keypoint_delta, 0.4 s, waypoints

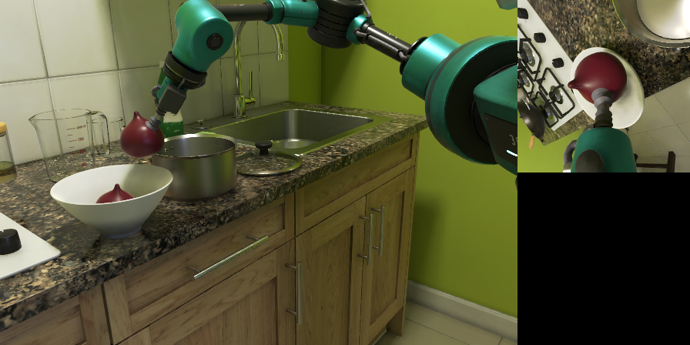R -183 161 735, -56 82 13, 81 51 27, 0. Camera 323, -1 32 95, 100 3 0

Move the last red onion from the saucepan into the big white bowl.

R487553495464476461522518498
